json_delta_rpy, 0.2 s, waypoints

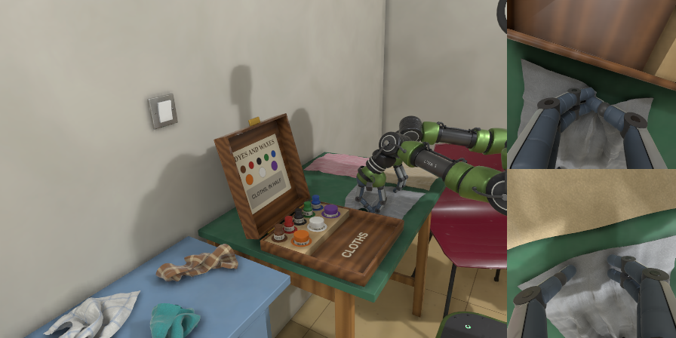R 456 -107 797, -1 0 -100, -98 22 1, 44, tips 0 -31 145, 12 31 146, -12 30 147. L 446 102 796, -2 0 -100, 98 20 -2, 0, tips 0 1 140, 12 -4 144, -12 -5 144. Base. Camera 68 1128 1357, 61 -72 -34, -78 -62 -10

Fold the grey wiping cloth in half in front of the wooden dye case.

{"right": {"position": {"x": -0.7, "y": 0.2, "z": -4.0}, "rotation": {"roll": 0.1, "pitch": 0.5, "yaw": 0.0}, "grip": 0.29, "thumb": {"thumb_x": 0.0, "thumb_y": 8.1, "thumb_z": -1.0}, "index": {"index_x": 0.0, "index_y": -5.9, "index_z": -1.0}, "middle": {"middle_x": 0.0, "middle_y": -5.9, "middle_z": -1.0}}, "left": {"position": {"x": 0.6, "y": -0.1, "z": -1.4}, "thumb": {"thumb_x": 0.0, "thumb_y": -8.4, "thumb_z": -4.7}, "index": {"index_x": 0.0, "index_y": 10.5, "index_z": -4.9}, "middle": {"middle_x": 0.0, "middle_y": 8.4, "middle_z": -3.7}}, "base": {"forward": -0.1, "left": 0.0, "turn_left": 0.0}}
